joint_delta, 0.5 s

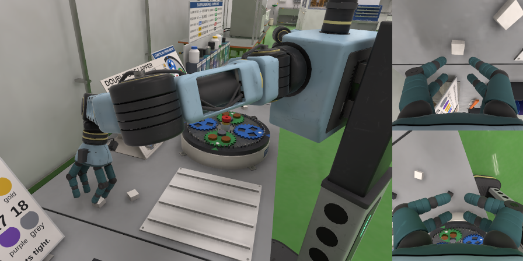R joints 73 80 -70 125 -91 95 38, 383 -309 155, 0 0 -100, -99 -11 0, 19, tips 19 -17 109, 19 18 109, -19 17 109, -19 -17 109. L joints 79 95 -98 105 -109 85 -136, 322 553 51, -17 30 -94, -86 -50 0, 38, tips 19 27 131, 19 -28 132, -19 -27 131, -19 27 131. Torso joints 681. Base. Camera -222 680 503, 66 -58 -47, -65 -76 3

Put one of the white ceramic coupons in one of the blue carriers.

R500500500500500500500501t500500500i500500500m500500500r500500500 L497498498499499496503499t500500500i500500500m500500500r500500500 B500500500
